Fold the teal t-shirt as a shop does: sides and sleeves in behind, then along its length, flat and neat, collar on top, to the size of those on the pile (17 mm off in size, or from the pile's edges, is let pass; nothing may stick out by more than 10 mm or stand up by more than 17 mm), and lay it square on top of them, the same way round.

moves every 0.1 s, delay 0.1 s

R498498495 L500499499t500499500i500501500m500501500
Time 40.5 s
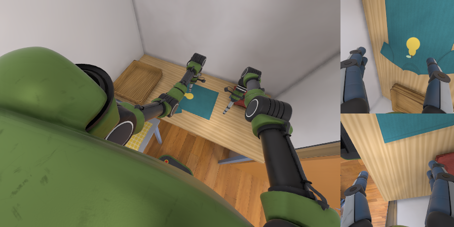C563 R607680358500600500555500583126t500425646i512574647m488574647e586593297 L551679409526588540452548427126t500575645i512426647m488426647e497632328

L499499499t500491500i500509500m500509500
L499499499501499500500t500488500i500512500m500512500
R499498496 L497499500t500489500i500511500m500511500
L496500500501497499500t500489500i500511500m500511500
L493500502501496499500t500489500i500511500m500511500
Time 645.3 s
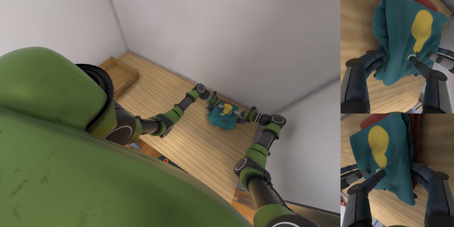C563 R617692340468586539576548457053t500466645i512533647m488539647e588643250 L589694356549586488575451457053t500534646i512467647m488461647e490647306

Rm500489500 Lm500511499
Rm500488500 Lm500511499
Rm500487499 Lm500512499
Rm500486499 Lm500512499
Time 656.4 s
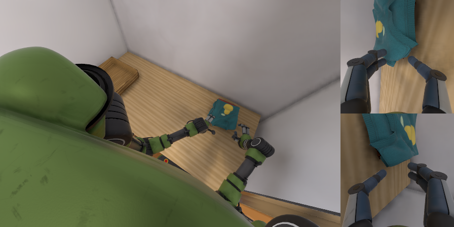C563 R620692316518553583527416547046t500468645i512530647m488531647e555657216 L576698336565547560476587458046t500532645i512469647m488469647e464657277

R508497512 L503498506
R508498512 L503498506
R506498511 L502496506
R502498511 L501494505
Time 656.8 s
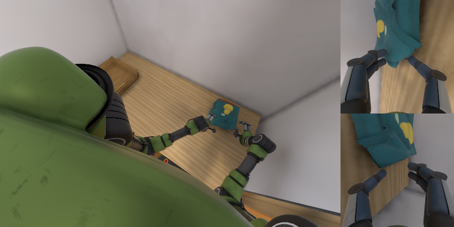C563 R623691320518553583527416547046t500468645i512530647m488531647e558657219 L577697338565547560476587458046t500532645i512469647m488469647e466657277

R498498510 L501490504
R494498510 L500487503
R492498508 L500484503
R490498507 L500484503
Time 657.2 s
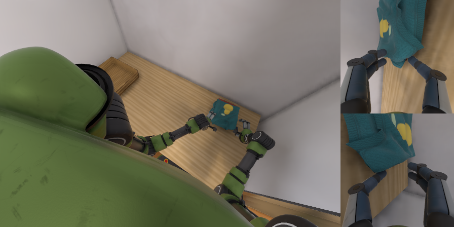C563 R623691324518553583527416547046t500468645i512530647m488531647e560657222 L578694340565547560476587458046t500532645i512469647m488469647e467657278

R490497506 L500484503
R490497505 L501485503
R491494504501500500500 L501485505
R492491502502500499500 L502487507
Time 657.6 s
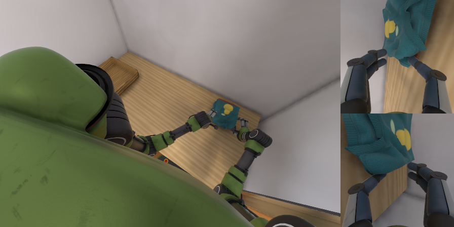C563 R619690326518553583527416547046t500468645i512530647m488531647e560657222 L578688341565547560476587458046t500532645i512469647m488469647e468657279

R494488501 L503488509
R496488500503499498500 L505491510
R498489500 L505493509
R499491499503500499500 L505496507
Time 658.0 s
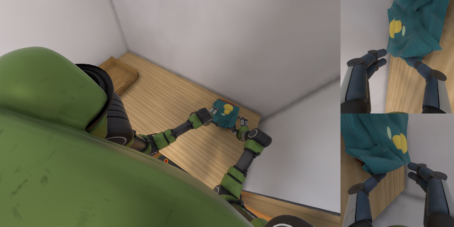C563 R618687327519550584526415545046t500468645i512530647m488531647e559657221 L580685345565547560476587458046t500532645i512469647m488469647e471657280

R499493499 L503497505
R499496499
L500499501
hold
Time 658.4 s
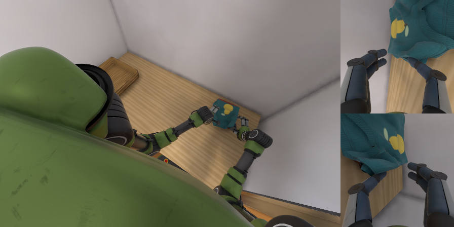C563 R618685327519549585525414543046t500468645i512530647m488531647e558657220 L581684346565547560476587458046t500532645i512469647m488469647e473656281

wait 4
R499499499500499499500t500504500i500496500m500496500 Lt500496500i500504500m500504500
Ri500495500m500495500 L499500499501501501500t500495500i500505500m500505500
R498499500499498497500t500505500i500495500m500495500 L500500499501502503500i500505500m500505500
R498500500497496496500t500504500i500496500m500495500 L500500498502504505500t500495500i500504500m500505500
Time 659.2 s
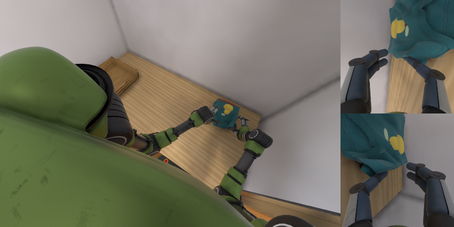C563 R618684327519548585524413544039t500471645i512527647m488528647e558657220 L581684346565547560475587458039t500529645i512473647m488472647e473656281

R497500500496494493500m500498500 L501500498503506507500m500502500
R496501500495492492500t500508498i500493498m500494498 L501501497504507509500t500492498i500506499m500506499
R496501501494491491500t500501500i500498500m500498500 L502501497505509510500t500498500i500502500m500502500
R495501501493490490500t500505499i500495499m500495499 L502502496505509511500t500501500i500500501m500501500
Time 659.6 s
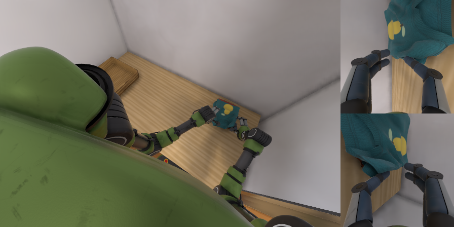C563 R617685327516551584514414549028t500477644i512522646m488523646e559657221 L581685346564551557465586464028t500523645i512478646m488477646e475656282

R496502501493489489500t500498501i500502501m500501501 L502502497505510512500i500498500
R495502500493489489500 L502502497505510512500i500499500m500499500
R495502500493489490500 L501502497505511511500
R496502500493489490500i500502500 L501502497505511511500
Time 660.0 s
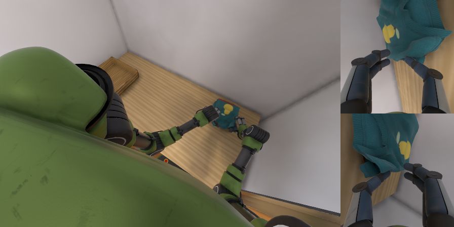C563 R615686327512557582496418557029t500476645i512522647m488522646e559657222 L582686345564556553449582474031t500525645i512477647m488477646e478655283

R496502499494489490500m500501500 L501502497505511511500
R496502499494488490500 L501502497505511510500
R496502500494488490500 L501502497505512510500
R497502500494488490500 L501502497505512510500
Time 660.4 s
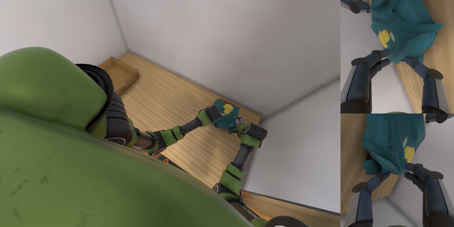C563 R614687327508562578479424562030t500476645i512524647m488523647e559657223 L583687344563561548436576487031t500525645i512477647m488477646e481655284

R497502500494488491500 L501502497505512510500
R496502499495488491500 L500503497505512510500
R496501499495487491500 L500502497505513509500
R496502499495487491500 L500502497505513509500
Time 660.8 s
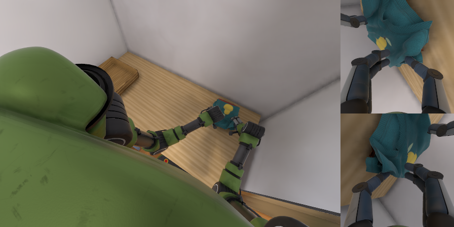C563 R613688327504566575461432562031t500476645i512524646m488523647e560656224 L583688343562566542427568502031t500525645i512477647m488477646e483654285

R497501499495487491500 L500502497504513509500
R497502499495487491500 L500502497504513509500
R497502499496487492500 L500502497505513508500
R496502499496486492500 L500502497505513508500
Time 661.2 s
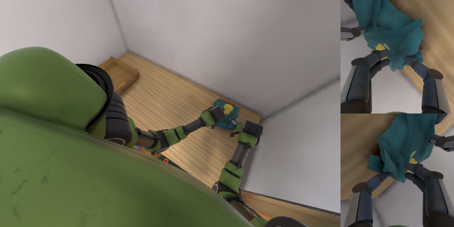C563 R612689327500571571445441559031t500476645i512524646m488523647e560656225 L584689342561571536421559517031t500525645i512477647m488477646e485654285

R497502499496486492500 L500502497505514507500
R497502498496486492500 L500502497504514507500
R497502498497487493500 L499503497504514507500
R497502498497488493500 L499502497504513506500
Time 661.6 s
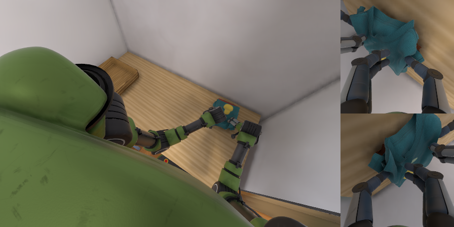C563 R611690327494574567430449551031t500476645i512524646m488523647e560656225 L584690341560574529421551534031t500525645i512477647m488477646e485654285

R497501498497489494500 L499502498504511505500
R498501499498491495500 L499501498503508504500
L499501498502505503500
R499500499500497498500 L499500499501503502500
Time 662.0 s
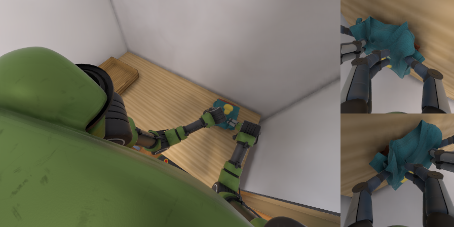C563 R610691326491577563421456543031t500476645i512524646m488523647e559656224 L584691340559577525423544546031t500525645i512477647m488477646e485654285

hold
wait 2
R499499500
L499499501
L497499502
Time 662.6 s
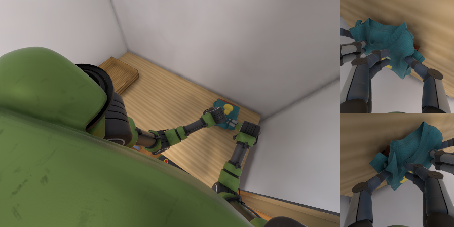C563 R610691326491577563420457541031t500476645i512524646m488523647e559656224 L584691340558577524423543547031t500525645i512477647m488477646e486653285

L496499504500500499500
R499500500499500500500 L495499505
L495499506
R499500501 L497501506
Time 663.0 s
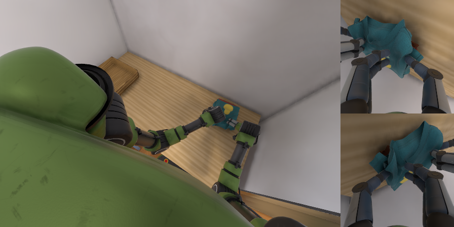C563 R610691326491577563420457541031t500476645i512524646m488523647e559656224 L583691341559577524424544547031t500525645i512477647m488477646e485654285

R499500501 L500502505
R499500501 L502502503
L504502501
R499500500 L505501499
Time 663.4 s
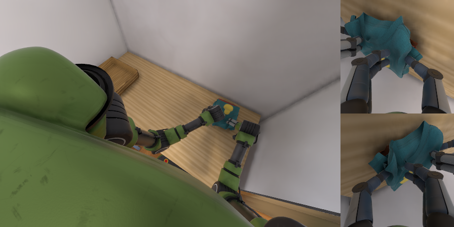C563 R610691327491577563420457542031t500476645i512524646m488523647e560656225 L583692343559577524424544547031t500525645i512477647m488477646e485653286

L505500497
R498500501 L505499496
L505499496
L504499496
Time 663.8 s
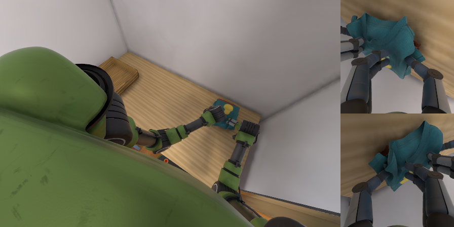C563 R610692327491577563420457542031t500476645i512524646m488523647e560656225 L585692342559577524424544547031t500525645i512477647m488477646e487653286

hold
L501499498
hold
hold
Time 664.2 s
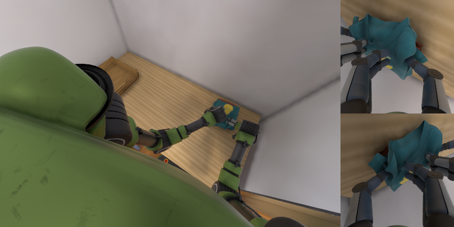C563 R610692327491577563420457542031t500476645i512524646m488523647e560656225 L586692342559577524423544547031t500525645i512477647m488477646e488653286

hold
R500500499t500504500i500496500m500496500 L498500500t500497500i500504500m500504500
R501501498i500495500m500495500 L497501501t500496500i500505500
R502502498t500504500m500495500 L496502501i500505500m500504500
R502501498t500504500i500495500m500495500 L496502501t500496500i500505500m500504500
R502501498t500504500i500495500m500495500 L497501501t500496500i500505500m500504500
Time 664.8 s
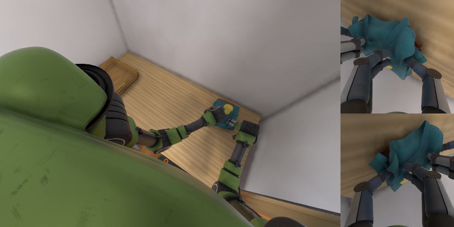C563 R611692327491578563420457542022t500480645i512519646m488519647e560656225 L585693342559577524424544547023t500521645i512481647m488481646e487653286

R502501498t500504500i500495500m500495500 L497501501t500496500i500505500m500504500
R502501498t500504500i500495500m500495500 L497501501t500496500i500505500m500504500
R502501499t500504500i500495500m500495500 L496502501t500496500i500505500m500504500
R501501499t500504500i500495500m500495500 L497501501t500496500i500505500m500504500
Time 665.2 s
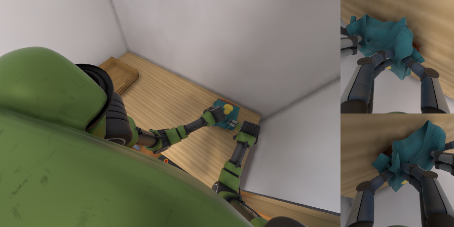C563 R611693326491578563420457542013t500484645i512514647m488514647e560656225 L585693342559577524424544547015t500517645i512486647m488485646e487653286

Rt500504500i500495500m500495500 L497501501t500496500i500505500m500504500
R500500499t500504500i500495500m500495500 Lt500496500i500505500m500504500
Rt500504500i500495500m500495500 Lt500496500i500506499m500505500
Rt500505500i500494500m500494500 Lt500496500i500506499m500505500
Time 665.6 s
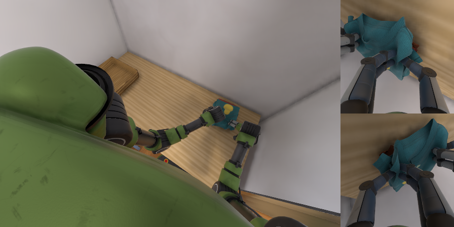C563 R612693326491577563420457542003t500488645i512509647m488508647e560656225 L584694343559577524424544547006t500513645i512491647m488489646e486653286

Rt500505500i500494500m500494500 Lt500495500i500507499m500505500
Rt500504499i500493499m500494499 Lt500495500m500505500
Rt500508497i500493497m500493497 Lt500498499i500507499m500506499
Rt500517492i500486493m500486493 Lt500499499m500507499
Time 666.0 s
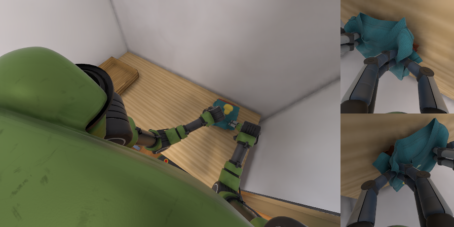C563 R612693326491577563420457542000t500489647i512507649m488505648e560656225 L584694343559577524424544547001t500511647i512494648m488493648e486653286

Rt500525486i500480489m500481489 Lt500492497i500507497m500505498
Rt500527485i500479489m500480489 Lt500483492i500512493m500511494
Rt500525486 Lt500475487i500518489m500517490
Lt500474486i500520489m500519490
hold
Lm500517491
R499499499500501500500
R499499499500501501500 L499499500
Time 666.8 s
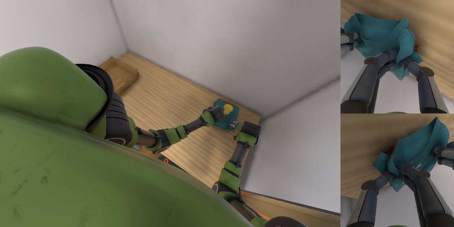C563 R612693326491577563420457542000t500491646i512505647m488503647e560656225 L584694343559577524424544547000t500510645i512495647m488496646e486653286

R499498499501501501500 L499498500499500499500
R500497500501501502500 L499496500499499498500
R500495500502503503500 L498495500498498497500
R500492500503504505500 L498492500497496495500
